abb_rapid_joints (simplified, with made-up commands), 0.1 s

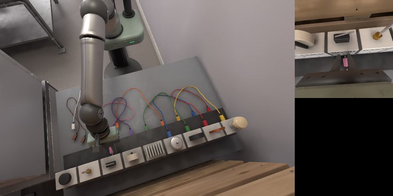R joints 5 50 -13 62 26 38 -27, 810 -134 131, 54 0 -84, 0 -100 0, 20. Torso joints 470. Camera 873 6 804, -35 10 -93, 29 96 0
MoveAbsJ [5.0,50.3,-13.1,62.0,25.7,38.0,-26.6], v10, fine, tool0;
g_MoveTo 20.5;
Set_torso [469.5];

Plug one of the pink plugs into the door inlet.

MoveAbsJ [5.1,49.0,-12.7,64.4,25.9,36.9,-27.3], v100, fine, tool0;
g_MoveTo 28.5;
